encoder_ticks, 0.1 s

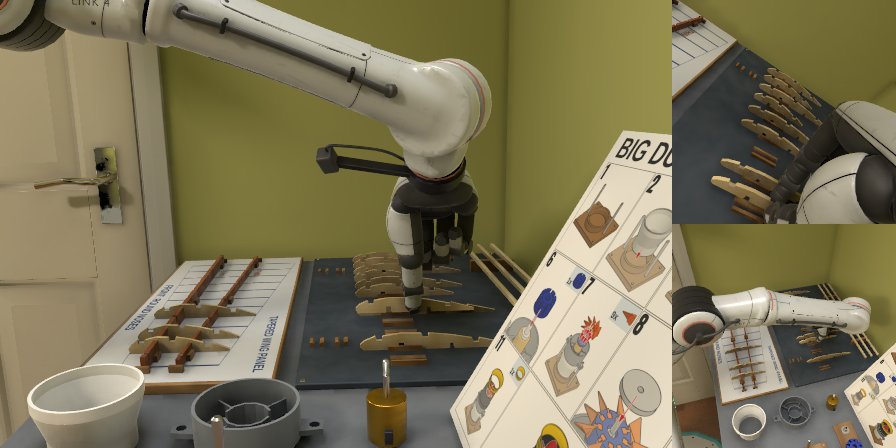R joints 5 43 68 24 80 -120, 746 103 41, 1 10 -99, 27 96 10, 0, tips 21 56 177, 23 77 178, 9 61 101, -14 57 90, -30 56 81. Torso joints 442. Base. Camera 535 -631 288, 15 97 -19, 99 -16 -3
2104,2543,2826,2319,2959,681,0,21,56,177,23,77,178,9,61,101,-14,57,90,-30,56,81,442,0,0,2048

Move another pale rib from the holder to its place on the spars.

2092,2484,2891,2326,2944,689,0,22,64,174,24,70,176,9,61,97,-14,57,86,-29,57,78,442,0,0,2048
